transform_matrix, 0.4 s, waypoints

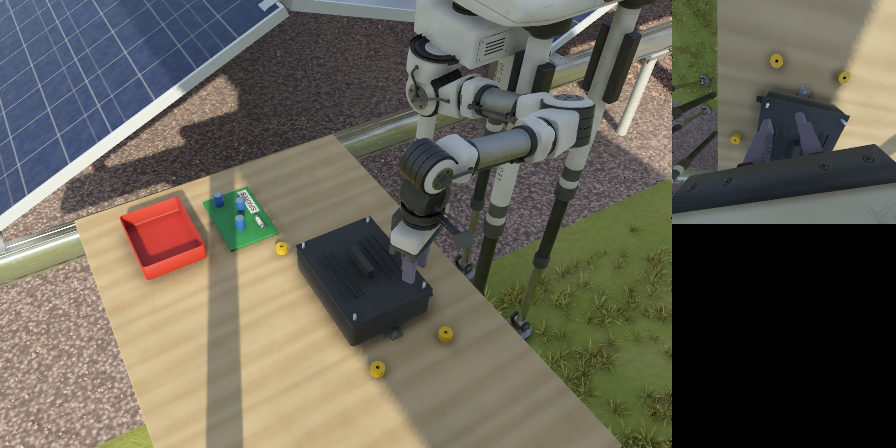R 576 389 140, 0 1 -100, 91 42 0, 32. Base. Camera 1036 902 914, -36 -61 -70, -86 51 0
matrix: -0.419 0.908 -0.002 0.576 0.908 0.419 0.006 0.389 0.007 0.001 -1.000 0.140; gripper: 0.032
base: 0.000 0.000 0.000

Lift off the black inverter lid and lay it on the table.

matrix: 0.033 0.999 0.003 0.616 0.999 -0.033 0.000 0.287 0.000 0.003 -1.000 0.135
